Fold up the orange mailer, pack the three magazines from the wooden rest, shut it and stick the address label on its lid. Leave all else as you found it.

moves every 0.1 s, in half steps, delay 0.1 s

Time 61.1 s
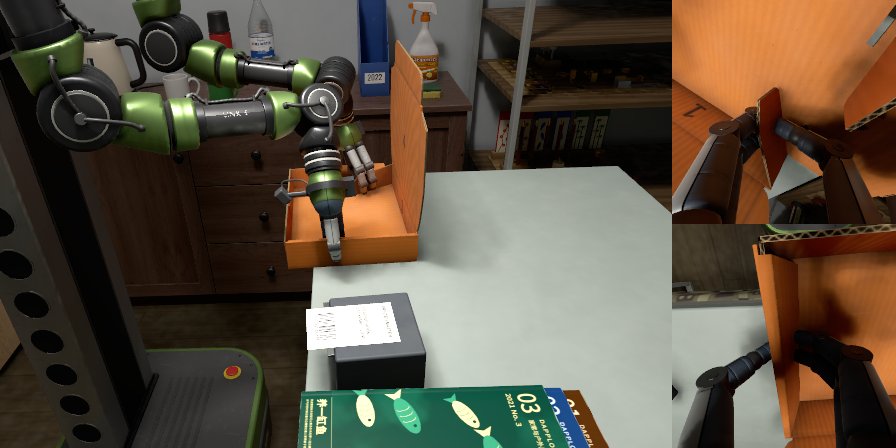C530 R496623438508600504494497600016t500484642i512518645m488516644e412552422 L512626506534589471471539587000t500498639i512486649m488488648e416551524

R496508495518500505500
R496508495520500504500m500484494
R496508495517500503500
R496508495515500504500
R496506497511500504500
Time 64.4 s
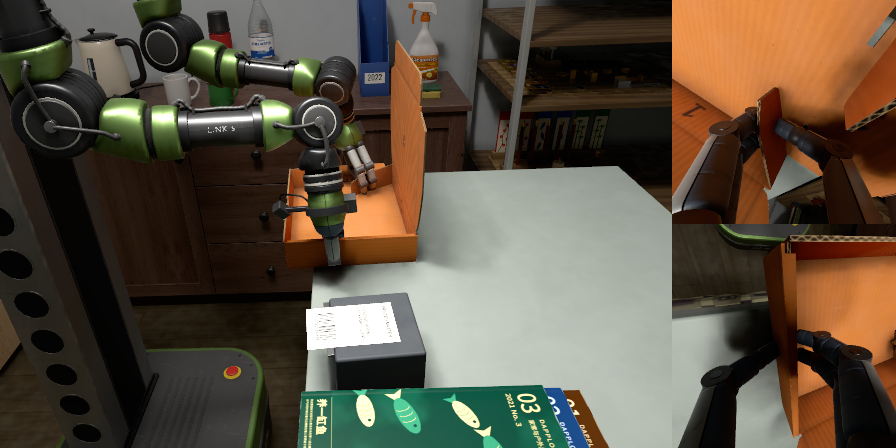C530 R495623437506595529494471596015t500486642i512520646m488519646e408552419 L512626506533590471471539587000t500498639i512486649m488488648e416551524

R492514517454502502500t500499499i500504500m500503500
R498514514460502499500t500501499m500502500
R497514508471500500500
Rt500505499
Rt500506498
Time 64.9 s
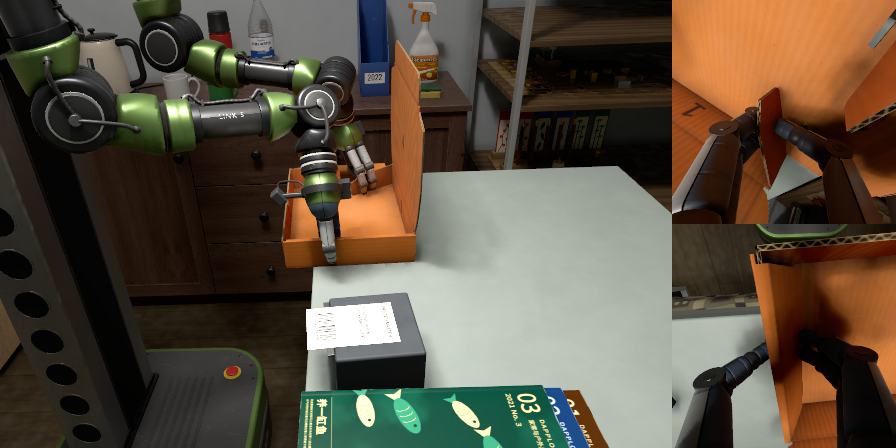C530 R494624439508600502496498600026t500480643i512524646m488523647e412552422 L512626506533590471471539587000t500498639i512486649m488488648e416551524

Rt500507498
Rt500508498
Rt500509497m500499499
Rt500501500i500504500m500503499
R495508498499502503500t500497501i500505500m500504499
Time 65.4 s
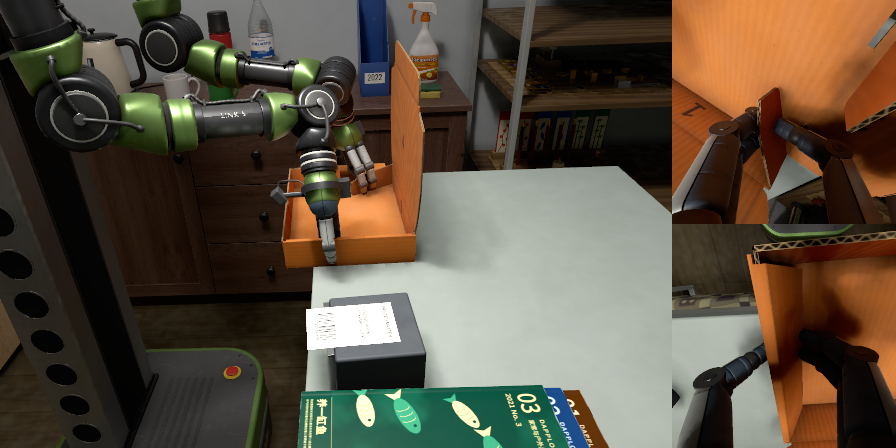C530 R494624439508600501495500600027t500481643i512525646m488524646e412552422 L512626506533590471471539587000t500498639i512486649m488488648e416551524

R492508497t500495502i500505501m500504500
Rt500494503i500504501m500503501
Rt500494502
Rt500496501
Rt500504500i500501500m500501500
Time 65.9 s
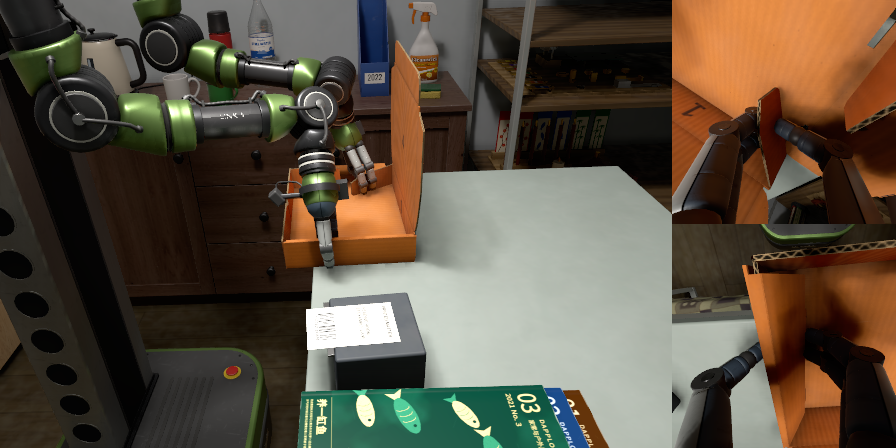C530 R493625439507600501496500600040t500473646i512531647m488529647e412552422 L512626506533590471471539587000t500498639i512486649m488488648e416551524

Ri500499500
Ri500499500
R503502501500502500500t500505500i500499500
Rt500505500
R503502501t500505500
